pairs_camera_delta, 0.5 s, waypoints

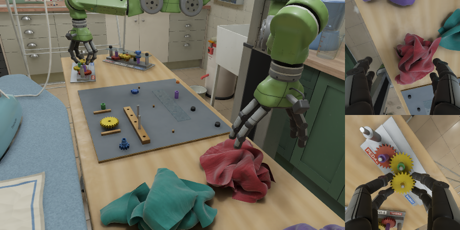R -406 -253 1206, -4 87 50, -95 -19 25, 39, tips 18 -27 146, 18 28 146, -18 28 147, -18 -27 146. L 216 53 597, -4 87 49, -99 1 -10, 126, tips 18 74 147, 18 -74 147, -18 -74 147, -18 74 147. Base. Camera 454, 4 -87 -49

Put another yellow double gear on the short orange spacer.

R: position x=+0 y=+3 z=+1 rotation rx=-0.9 ry=+17.7 rz=+10.6 grip=-15 thumb thumb_x=+0 thumb_y=+13 thumb_z=-4 index index_x=+1 index_y=-20 index_z=-6 middle middle_x=+1 middle_y=-20 middle_z=-6 ring ring_x=+1 ring_y=+19 ring_z=-6 | L: position x=+0 y=+0 z=+0 | base forward=+0 left=+0 turn_left=+0.0
